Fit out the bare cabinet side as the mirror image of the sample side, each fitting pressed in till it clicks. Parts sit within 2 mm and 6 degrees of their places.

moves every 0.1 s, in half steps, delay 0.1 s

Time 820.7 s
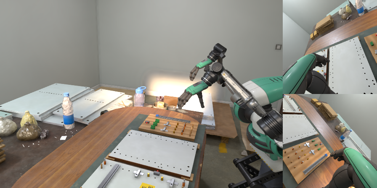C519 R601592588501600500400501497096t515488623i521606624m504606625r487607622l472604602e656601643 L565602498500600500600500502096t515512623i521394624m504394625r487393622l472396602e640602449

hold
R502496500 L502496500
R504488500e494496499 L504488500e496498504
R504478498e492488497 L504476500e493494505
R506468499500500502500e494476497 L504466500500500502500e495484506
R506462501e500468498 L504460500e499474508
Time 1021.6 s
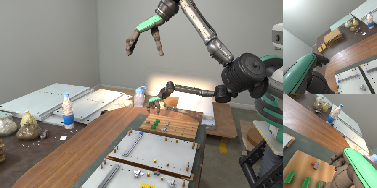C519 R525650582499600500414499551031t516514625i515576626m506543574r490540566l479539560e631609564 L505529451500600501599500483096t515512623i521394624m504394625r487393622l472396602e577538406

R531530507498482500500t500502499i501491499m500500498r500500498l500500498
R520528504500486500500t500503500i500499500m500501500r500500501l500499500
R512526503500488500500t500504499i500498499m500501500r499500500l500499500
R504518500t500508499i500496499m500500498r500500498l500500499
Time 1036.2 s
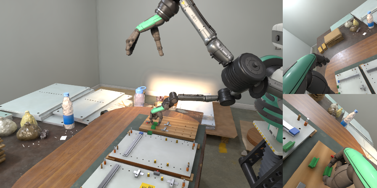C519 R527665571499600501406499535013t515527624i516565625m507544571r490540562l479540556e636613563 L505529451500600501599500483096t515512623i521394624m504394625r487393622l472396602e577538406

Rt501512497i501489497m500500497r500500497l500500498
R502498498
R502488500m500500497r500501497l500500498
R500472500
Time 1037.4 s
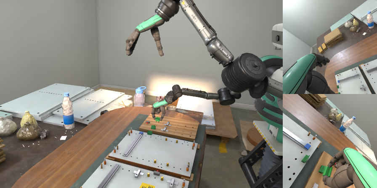C519 R530648552499600501407499536013t515527624i515565625m507545562r490542557l478541552e635613563 L505529451500600501599500483096t515512623i521394624m504394625r487393622l472396602e577538406

R508546422
R507558452
R504552480
R501538494
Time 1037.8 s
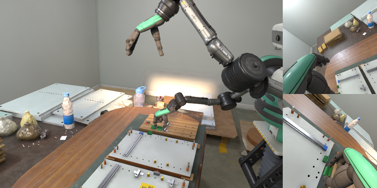C519 R532658536499600500407499536013t515527624i515565625m507545562r490542556l478542551e635619555 L505529451500600501599500483096t515512623i521394624m504394625r487393622l472396602e577538406

R500520500
hold
hold
hold
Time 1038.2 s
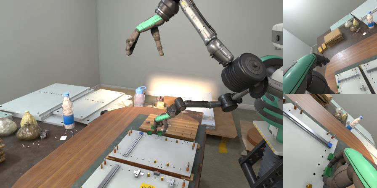C519 R532661535499600500407499536013t515527624i515565625m507545562r490542556l478542551e636620555 L505529451500600501599500483096t515512623i521394624m504394625r487393622l472396602e577538406

hold
hold
R500498502
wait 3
R500504500
R500506498500500502500
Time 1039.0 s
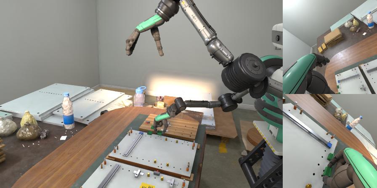C519 R532661536499600500407499536013t515527624i515565625m507545562r490542556l478542551e636620555 L505529451500600501599500483096t515512623i521394624m504394625r487393622l472396602e577538406

R500508498
R500506498
R502508500
R502508500
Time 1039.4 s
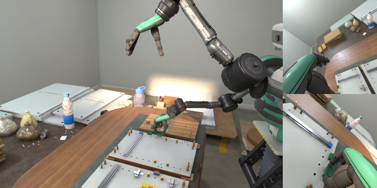C519 R531663535498600500407498536013t515527624i515565625m507545562r490542556l478542551e636620554 L505529451500600501599500483096t515512623i521394624m504394625r487393622l472396602e577538406

R500510500
R500508500
R500506500
hold
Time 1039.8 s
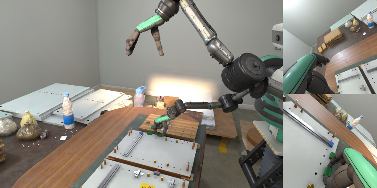C519 R532664535498600500407498536013t515527624i515565625m507545562r490542556l478542551e636621554 L505529451500600501599500483096t515512623i521394624m504394625r487393622l472396602e577538406

hold
hold
Rt500506499i501494499
Rt500499500i500499500
Ri500501500
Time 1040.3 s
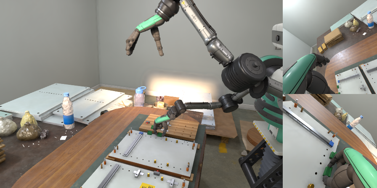C519 R532665536498600500407498536014t515526624i515565626m507545562r490542556l478542551e636621554 L505529451500600501599500483096t515512623i521394624m504394625r487393622l472396602e577538406

Rt500499500i500502500
Rt500498500i500502500
Rt500497500i500503500
Rt500494500i500506500m500499504r500500503l501498502
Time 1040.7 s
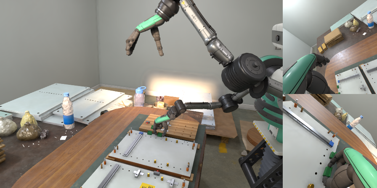C519 R531665536498600500407498536018t515523624i515568626m507545562r490542556l478542551e636621554 L505529451500600501599500483096t515512623i521394624m504394625r487393622l472396602e577538406

Rt500497500m500498507r500499504l500499503
Rm500499508r500497504l501498506
Rm499500506r500499505l500500504
R500494500m499500505l500500502
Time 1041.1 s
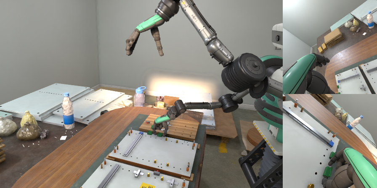C519 R531665536498600500407498536023t515520624i515573626m507544571r490540561l478540556e636621554 L505529451500600501599500483096t515512623i521394624m504394625r487393622l472396602e577538406

R500484500r500500504l500500502
R500474500m500500502r500500502
R500468500r500500502
R510476497493500505500l500500501
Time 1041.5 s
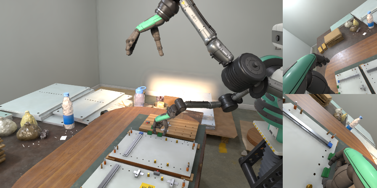C519 R532661536498600500407498536023t515520624i515574626m506543574r490540565l478540558e636620555 L505529451500600501599500483096t515512623i521394624m504394625r487393622l472396602e577538406

R523492492482500514500r500500501
R535508490474498519500
R537512490472498519500
R529510493478500514500l501499501
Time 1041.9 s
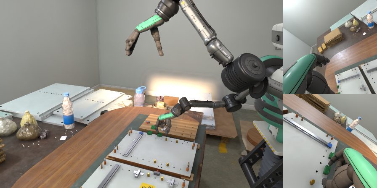C519 R537660533487598485407493535023t515520624i515574626m506543574r490540566l478540559e647622558 L505529451500600501599500483096t515512623i521394624m504394625r487393622l472396602e577538406

R515510495489500507500
R504512498
R500514498e502498504
R502516500
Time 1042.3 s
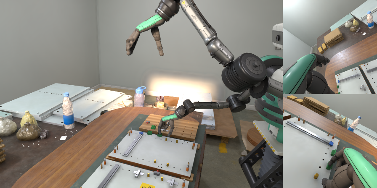C519 R538662532484597480407491536023t515520624i515573626m506543574r490540566l479539560e651622559 L505530451500600501599500483096t515512623i521394624m504394625r487393622l472396602e577538406

R506518503
R506526501
R506532501i499500500
R508536501
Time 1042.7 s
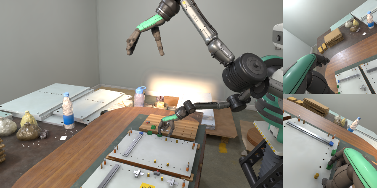C519 R539663532481596481407489536023t515520624i515574625m506543574r490540566l479539560e651622559 L505529451499600501599501483096t515512623i521394624m504394625r487393622l472396602e577538406

R508538501
R506538503i499499500
Ri499498500
hold
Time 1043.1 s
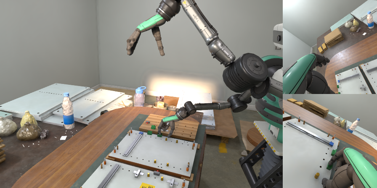C519 R539663532480596481407487535023t515520624i516574625m506543574r490540566l479539560e652622559 L505529450499600501599501483096t515512623i521394624m504394625r487393622l472396602e577538406

hold
R504522502
R502510500i498498501
R500500502
R498494502
